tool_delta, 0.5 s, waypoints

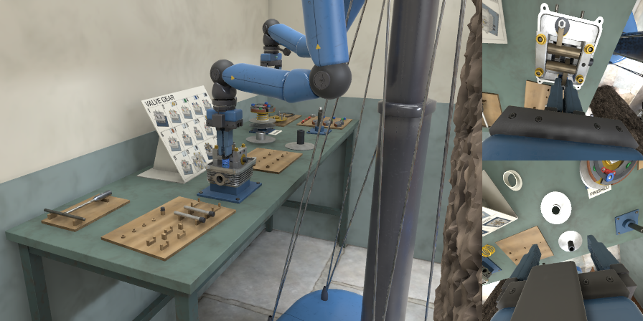R 127 219 1828, 0 100 0, 60 0 80, 94. L -48 340 1192, 0 100 0, 90 -1 -43, 9. Base. Camera 484, 0 30 95, 100 0 0

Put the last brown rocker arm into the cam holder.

R500500500 L500500504500500499515 B500500500
